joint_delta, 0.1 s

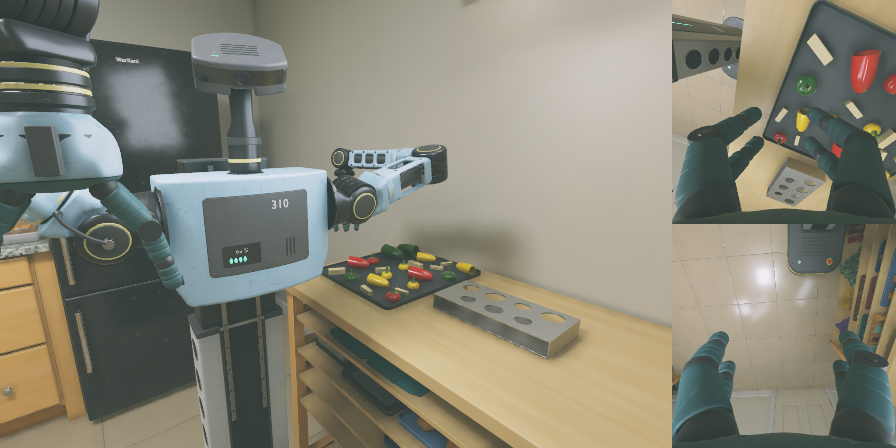R joints -12 134 39 106 -43 95 128, 380 -251 1219, 0 0 -100, 0 100 0, 112, tips 19 -66 131, 19 66 131, -19 66 131, -19 -66 131. L joints 170 76 5 112 66 98 -87, -199 402 1056, 19 -11 -97, -39 91 -18, 47, tips 19 32 131, 19 -31 131, -19 -31 131, -19 31 131. Torso joints 711. Base. Camera 717 -216 1330, -82 52 -23, 54 84 -1

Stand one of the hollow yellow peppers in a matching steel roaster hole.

R500500500500499500500500 L500552560524639524464501t500500499i500500500m500500500r500500500 B500500500
